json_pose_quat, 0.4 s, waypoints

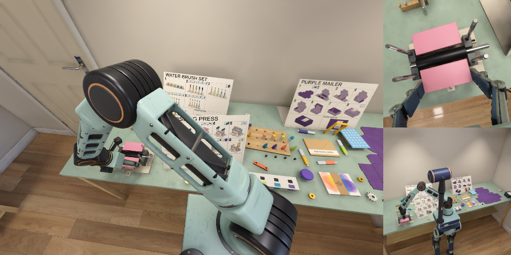R 243 501 68, 27 0 -96, -1 -100 0, 109. Base. Head 6 53. Camera -6 143 756, 60 6 -80, 11 -99 0
{"arm": {"position": [0.243, 0.501, 0.068], "rotation": [0.001, 0.991, -0.005, 0.136], "gripper": 0.109}, "base": [0.000, 0.000, 0.000], "head": [0.106, 0.926]}

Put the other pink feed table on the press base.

{"arm": {"gripper": 0.120}}
